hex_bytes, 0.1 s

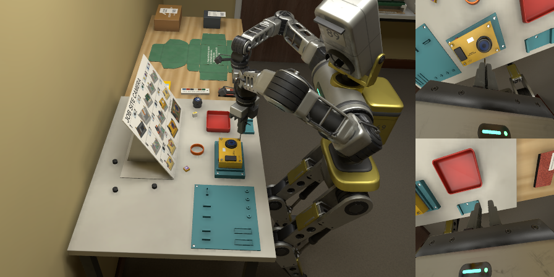R 149 819 1214, 0 100 0, 2 0 100, 16. L 151 799 948, 0 100 0, 62 0 78, 2. Base. Camera 942, 3 67 74, 100 -4 0

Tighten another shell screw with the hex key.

800800800800800800DAB81883C7FD8027FD546FFF800800800
